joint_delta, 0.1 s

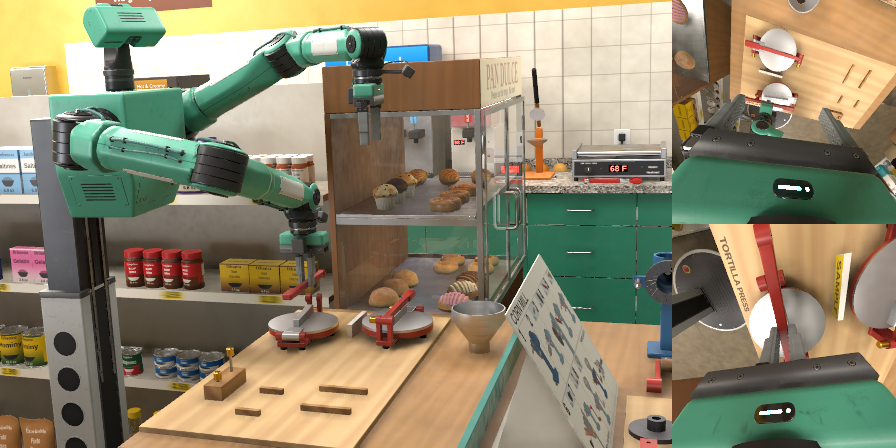R joints 82 19 -106 100 -101 73 -2, 516 -11 139, 0 0 -100, 100 -7 0, 14. L joints 117 -4 -115 48 127 -90 47, 702 -57 488, 0 0 -100, 0 -100 0, 110. Torso joints 817. Camera 1130 -1971 651, -26 95 -18, 97 25 -5

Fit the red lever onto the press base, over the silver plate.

R493482496486496494455486
